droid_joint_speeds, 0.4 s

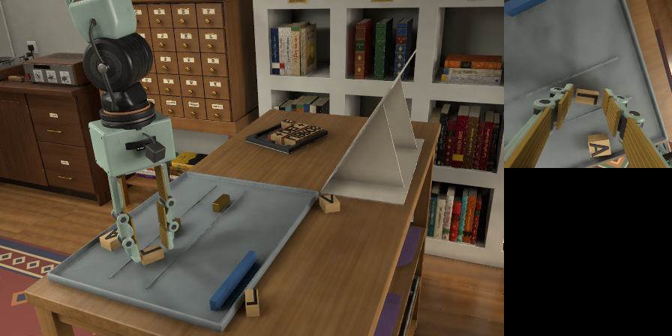R joints 77 44 126 1 10 43, 165 -593 51, 0 0 -100, -86 51 0, 53. Torso joints 221. Camera -442 -1117 533, 82 40 -41, 42 -91 -6

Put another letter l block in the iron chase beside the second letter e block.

[0.00, 0.01, -0.01, 0.00, 0.00, 0.00, 0.80, 0.000]
